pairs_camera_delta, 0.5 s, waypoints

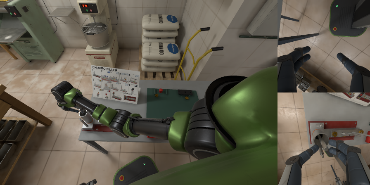R -393 120 765, 23 53 82, 97 -18 -15, 26, tips 0 -22 145, 12 21 146, -12 21 146. L -242 552 636, -11 36 93, 38 88 -29, 70, tips 0 44 145, 12 -43 147, -12 -43 147. Base. Head -28 54. Camera 1731, 0 -58 -81

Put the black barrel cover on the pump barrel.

R: position x=+11 y=-27 z=-29 rotation rx=+0.0 ry=+0.8 rz=+1.0 grip=+1 thumb thumb_x=+0 thumb_y=+0 thumb_z=+0 index index_x=+0 index_y=+0 index_z=+0 middle middle_x=+0 middle_y=+0 middle_z=+0 | L: position x=+0 y=+0 z=+0 grip=+1 thumb thumb_x=+0 thumb_y=+0 thumb_z=+0 index index_x=+0 index_y=+0 index_z=+0 middle middle_x=+0 middle_y=+0 middle_z=+0
